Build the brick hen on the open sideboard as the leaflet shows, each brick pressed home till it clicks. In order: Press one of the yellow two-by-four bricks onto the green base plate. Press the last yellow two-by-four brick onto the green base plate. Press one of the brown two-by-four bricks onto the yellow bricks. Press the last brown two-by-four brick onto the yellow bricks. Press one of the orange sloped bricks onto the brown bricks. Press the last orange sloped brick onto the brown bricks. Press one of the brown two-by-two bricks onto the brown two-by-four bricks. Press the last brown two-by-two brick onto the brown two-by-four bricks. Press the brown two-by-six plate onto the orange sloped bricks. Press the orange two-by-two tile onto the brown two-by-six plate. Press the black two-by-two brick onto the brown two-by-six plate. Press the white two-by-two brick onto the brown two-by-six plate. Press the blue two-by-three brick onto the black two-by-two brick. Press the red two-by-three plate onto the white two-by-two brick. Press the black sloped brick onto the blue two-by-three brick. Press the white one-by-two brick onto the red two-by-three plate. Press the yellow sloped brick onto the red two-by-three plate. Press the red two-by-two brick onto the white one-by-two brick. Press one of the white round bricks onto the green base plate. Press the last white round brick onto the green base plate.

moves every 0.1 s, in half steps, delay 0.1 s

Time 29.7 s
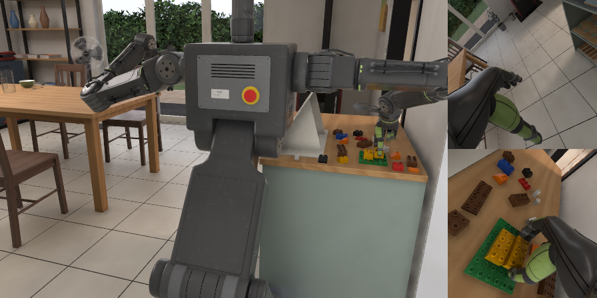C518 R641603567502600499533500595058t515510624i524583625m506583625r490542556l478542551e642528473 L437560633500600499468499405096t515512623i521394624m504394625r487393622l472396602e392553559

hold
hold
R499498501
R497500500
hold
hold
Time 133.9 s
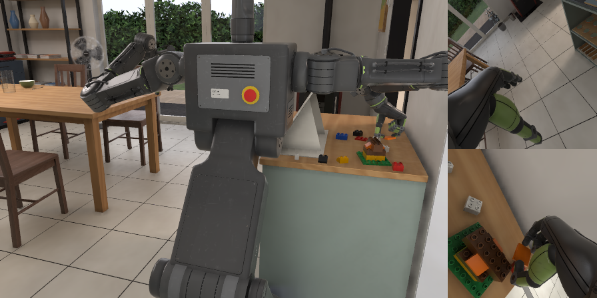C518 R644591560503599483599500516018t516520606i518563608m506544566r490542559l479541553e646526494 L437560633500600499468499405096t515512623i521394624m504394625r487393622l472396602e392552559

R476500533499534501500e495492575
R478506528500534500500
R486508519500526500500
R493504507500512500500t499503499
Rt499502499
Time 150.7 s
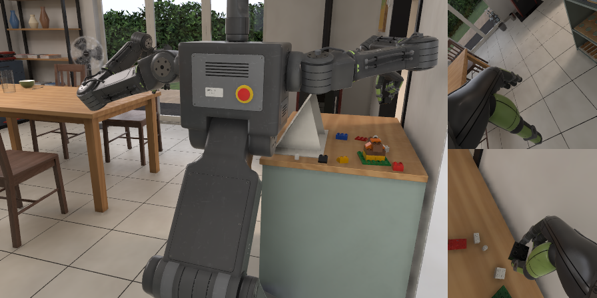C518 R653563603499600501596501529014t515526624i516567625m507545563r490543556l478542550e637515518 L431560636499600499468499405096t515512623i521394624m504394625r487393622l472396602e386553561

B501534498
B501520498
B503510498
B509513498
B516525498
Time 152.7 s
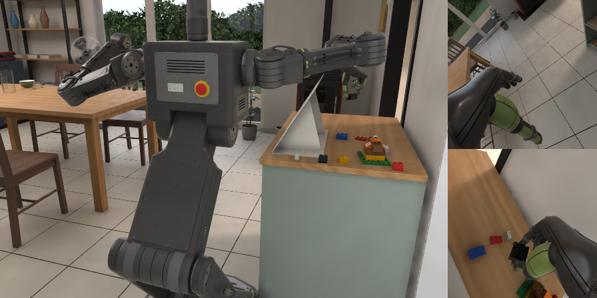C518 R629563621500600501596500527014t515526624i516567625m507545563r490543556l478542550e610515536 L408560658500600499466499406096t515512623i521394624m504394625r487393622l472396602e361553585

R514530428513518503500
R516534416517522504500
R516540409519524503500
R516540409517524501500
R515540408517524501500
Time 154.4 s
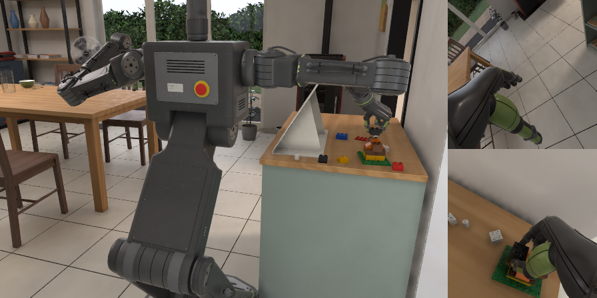C518 R638587575506594534598500482014t516526624i516567625m507545563r490543556l478542550e606528487 L408560658500600499466499406096t515512623i521394624m504394625r487393622l472396602e361552585

hold
hold
hold
R500504500498498499500
R500510500498496499500
R500512500
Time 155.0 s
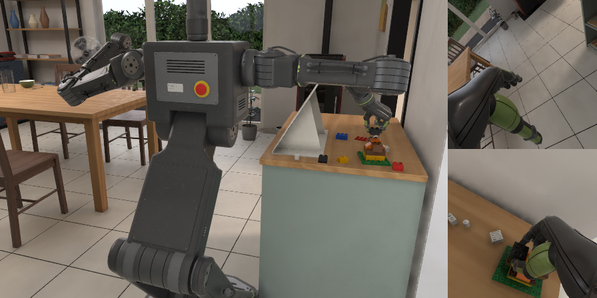C518 R638587575506594533598500483014t516526624i516567625m507545563r490543556l478542550e606528488 L408560658500600499466499406096t515512623i521394624m504394625r487393622l472396602e361552585

R500510500
hold
R500500500
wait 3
R500500500
R500502500
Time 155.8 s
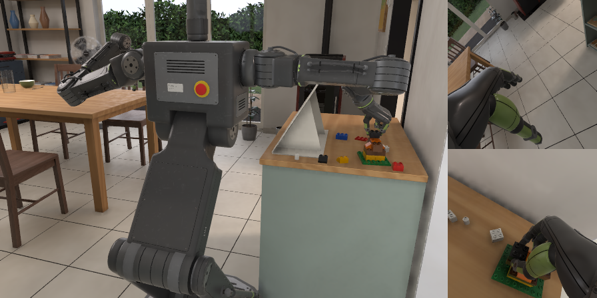C518 R639589575506594533599499484014t516526624i516567625m507545563r490543556l478542550e606528488 L408560658500600499466499406096t515512623i521394624m504394625r487393622l472396602e361552585

R499504502
R497504500
R498504499
R498506499
R500508500
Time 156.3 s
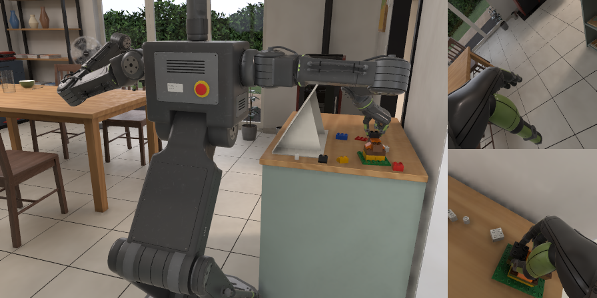C518 R638590575506594533599499484014t516526624i516567625m507545563r490543556l478542550e606528488 L407560658500600499466499406096t515512623i521394624m504394625r487393622l472396602e361552585

hold
R501508498
Rt501521494
hold
Rt501526491i504476492l500500501
R498514499t503537485i506466485
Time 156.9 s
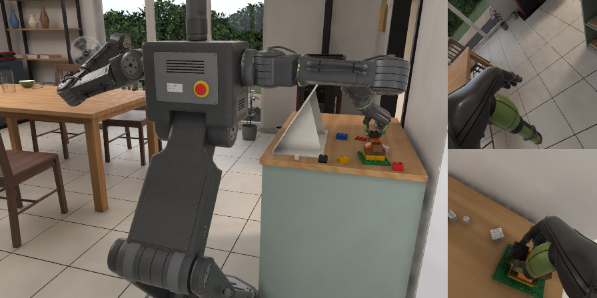C518 R638590575506594534599499484014t517526624i516567625m507545563r490543556l478542550e607528488 L407560658500600499466499406096t515512623i521394624m504394625r487393622l472396602e361552585

R498520499t503538483i506464483
R498522499i505464483
R498526496
R498528496
R498530496
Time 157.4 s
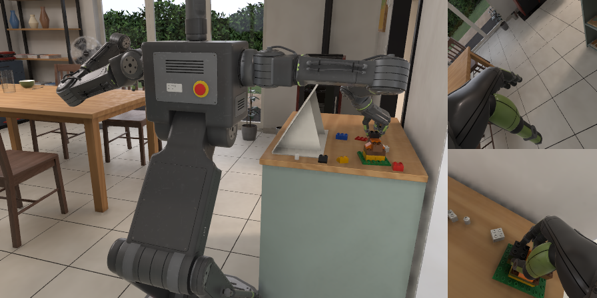C518 R638591576507594535599498484013t517528624i515567625m507545563r490543556l478542551e607528488 L407560657500600499466499406096t515512623i521394624m504394625r487393622l472396602e361552585

hold
R498532496
hold
hold
hold
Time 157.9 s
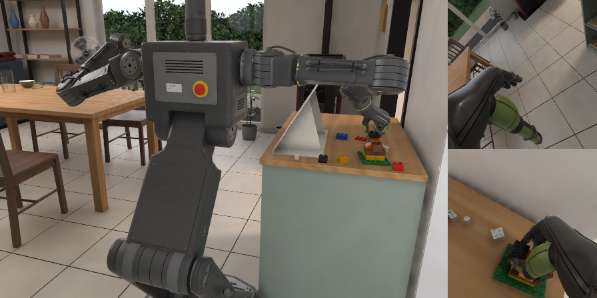C518 R638591576508593535599498484013t519529623i515568625m507545563r490543556l478542551e607528488 L407560657500600499466499406096t515512623i521394624m504394625r487393622l472396602e361552585

R504500501
R504498501
R504502501
hold
hold
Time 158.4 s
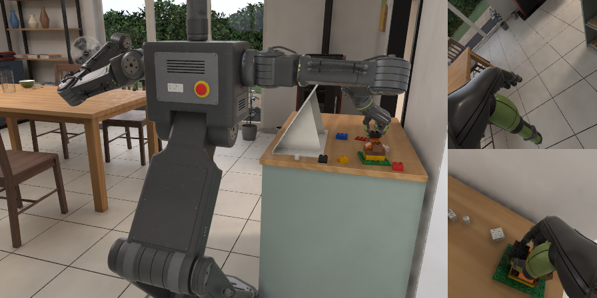C518 R639591576506594533599499484013t518528624i515568625m507545563r490543556l478542551e607528489 L408560658500600499466499406096t515512623i521394624m504394625r487393622l472396602e361552585

R498496499
R500492497
R501492498
R500494500
hold
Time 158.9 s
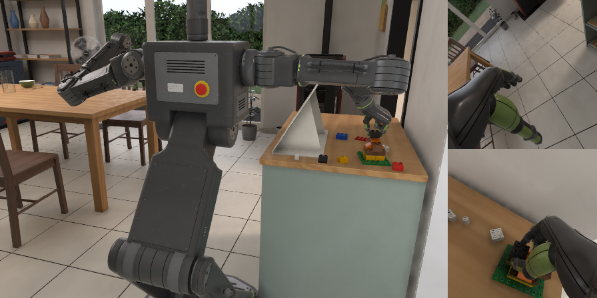C518 R639590575506594533599500484013t518528624i515568625m507545563r490543556l478542551e606528488 L408560658500600499466499406096t515512623i521394624m504394625r487393622l472396602e361552585

hold
Rt503534486i507465485
Rt502530488i506469487
R498498499500494500500t502527490i505471489
R498496499500490500500t501525491i505473490
R498500499t501524492i504475492
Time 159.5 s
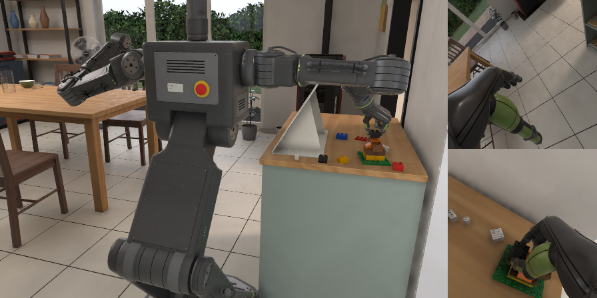C518 R638589575505594533599499486013t518528624i515568625m507545563r490543556l478542551e606528488 L408560658500600499466499406096t515512623i521394624m504394625r487393622l472396602e361552585

R498504499t501523492i504476492
R500504500t501522493i503477493
hold
Rt501521494i504478493
hold
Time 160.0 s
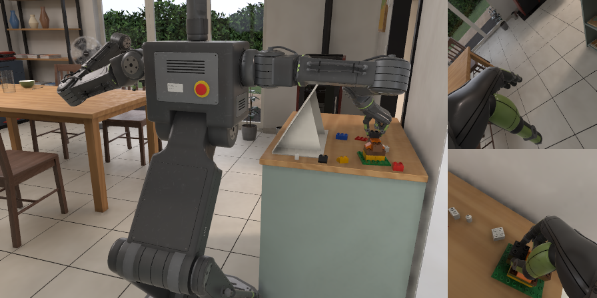C518 R638590575504594533599499488014t518527624i515568625m507545563r490543556l478542551e606528487 L408560658500600499466499406096t515512623i521394624m504394625r487393622l472396602e361552585

hold
Ri503479493
R501500498
hold
hold
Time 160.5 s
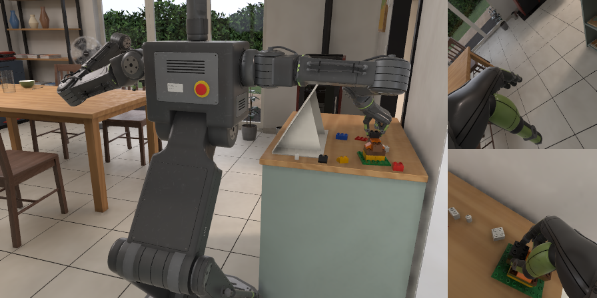C518 R638590575504594533599499488014t518527624i515568625m507545563r490543556l478542551e606528487 L408560658500600499466499406096t515512623i521394624m504394625r487393622l472396602e361552585

R498502499
hold
R500504500
R500506500
R500508500
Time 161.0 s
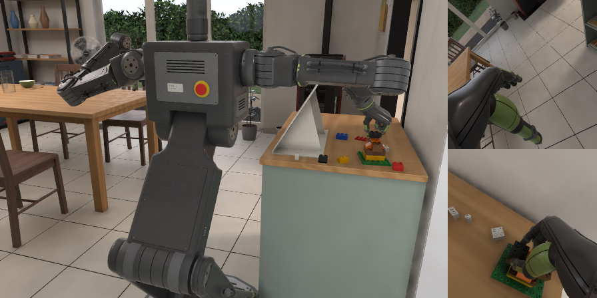C518 R638591575505594534599499488014t518527624i515567625m507545563r490543556l478542551e606528487 L407560658500600499466499406096t515512623i521394624m504394625r487393622l472396602e361552585

R500510500
hold
hold
hold
R500510500t502531488i505470489
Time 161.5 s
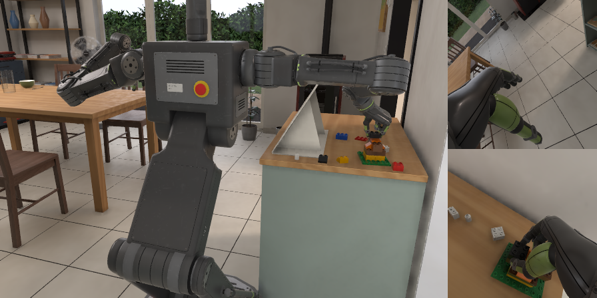C518 R638591575505594534599499488014t518527624i515567625m507545563r490543556l478542551e606528487 L407560658500600499466499406096t515512623i521394624m504394625r487393622l472396602e361552585

R498516499t504537483i507464484
R497520500t503538483i505463483
R497522500i502462482
R498522499
R497526497
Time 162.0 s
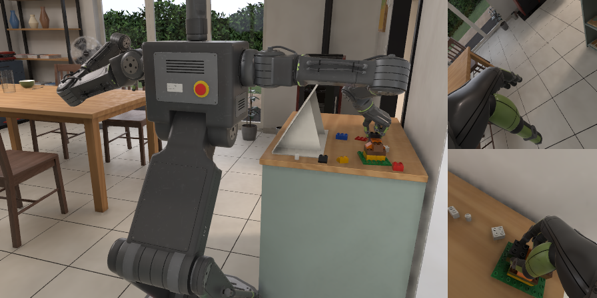C518 R638592575505594534599498488013t519528624i516568625m507545563r490543556l478542551e606528487 L407560657500600499466499406096t515512623i521394624m504394625r487393622l472396602e361552585

R497528497t501536484
R497530497
hold
hold
R504500501497500503500t499519494i502479494
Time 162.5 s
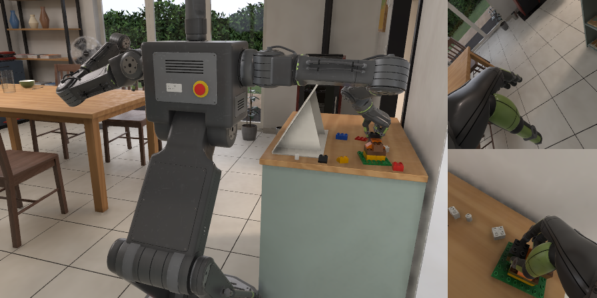C518 R638592575506593535599498489012t520529624i516569625m507545563r490543556l478542551e606528487 L407560657500600499466499406096t515512623i521394624m504394625r487393622l472396602e361552585

R504496501t500499500i500499500
Rt500498500i500502500
R500500500499500502500t501497500i501504500
R497496500t500489500i501511500m500499503r500499502l500499501
R499492502t497486500i500513500m500499506r500500504l500500503
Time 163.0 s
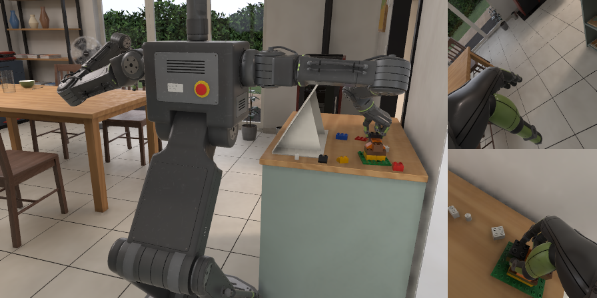C518 R638592575505594534599499489018t519525624i516572626m507545563r490543556l478542551e606528487 L408560658500600499466499406096t515512623i521394624m504394625r487393622l472396602e361552585

R500482500t496490500i499506500r500499504l500499504
R503470503t497496500i499500500m500500506r500497504
R509464511494490500500t498500500m500500506r500497504l501498505
R520464520489480501500r500499504l501498503
R532472530486474501500r500500504l501499503
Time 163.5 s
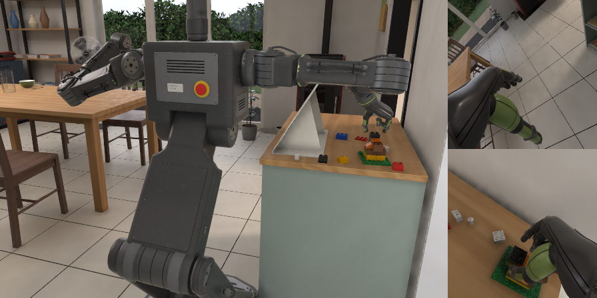C518 R640586577503595531600499494032t516514624i515579626m507543572r490540562l478540557e606528487 L407560658500600499466499406096t515512623i521394624m504394625r487393622l472396602e361552585

R538482535485470503500r500500502
R539494538484466500500r500500502l500500501
R537504537486466498500l500500501
R534520531484468497500
R528532526484468497500
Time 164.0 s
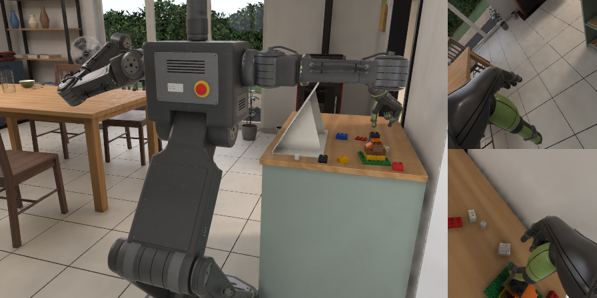C518 R650584586495599516597501523032t515514624i515579626m507543574r490540566l478539559e609527496 L408560658500600499466499406096t515512623i521394624m504394625r487393622l472396602e361552585

R522540524485466496500
R519544518484466494500
R512546513485468493500
R508542509488472493500
R505524504494482495500
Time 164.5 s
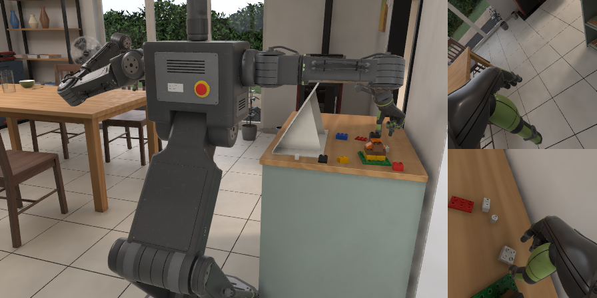C518 R655596591497600500586502551032t515514624i515579626m507543574r490540566l478539560e612528506 L408560658500600499466499406096t515512623i521394624m504394625r487393622l472396602e361552585

R500506500498494499500
hold
hold
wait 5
R498520499501500498500
R498542499503500497500
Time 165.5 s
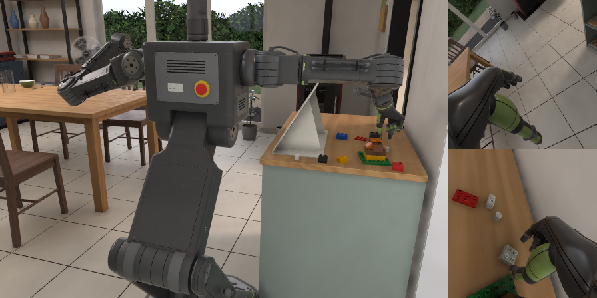C518 R655598591498600498583502555032t515514624i515579626m507543574r490540566l478539560e612528507 L408560658500600499466499406096t515512623i521394624m504394625r487393622l472396602e361552585

R498546499
R498536499501500498500
R497520500
hold
hold
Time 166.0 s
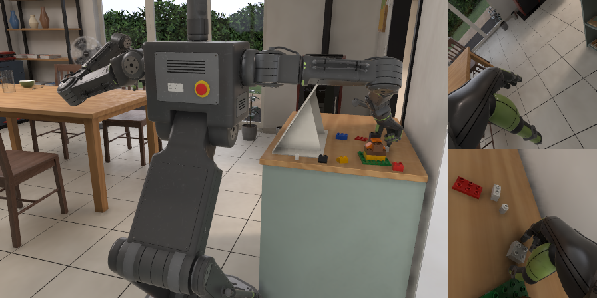C518 R655608591500600500583500556032t515514624i515579626m507543574r490540566l478539560e612530509 L408560658500600499466499406096t515512623i521394624m504394625r487393622l472396602e361552585

hold
Rt500512501i500488500
hold
Rt500511500i500487500
Rt500510499
Rt500504499i500495499
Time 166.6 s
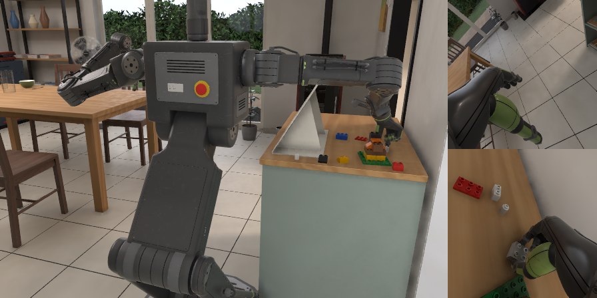C518 R655608591500600500583500556017t515524625i515569626m507543574r490540566l478539560e612530510 L408560658500600499466499406096t515512623i521394624m504394625r487393622l472396602e361552585

Rt501512497i502487496m500500498r500500498l500500498
Rt502519494i504479493m500500497r500500497l501500497
Rt502522493i504478492
Rt502523493i503478493m500500497r500500497l501501497
Rm500500497r500500497
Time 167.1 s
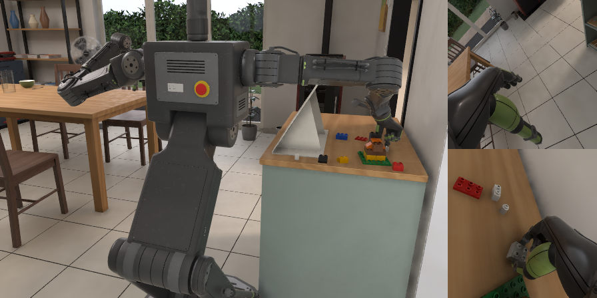C518 R655608591500600500583500556014t515526624i516566626m507544571r490540563l479539557e612530510 L408560658500600499466499406096t515512623i521394624m504394625r487393622l472396602e361552585

Rm500500497l500500498
Rm500500497r500500497l500500498
hold
R500484500i503478492m500500497r500501497l500501498
R500458500501504498500
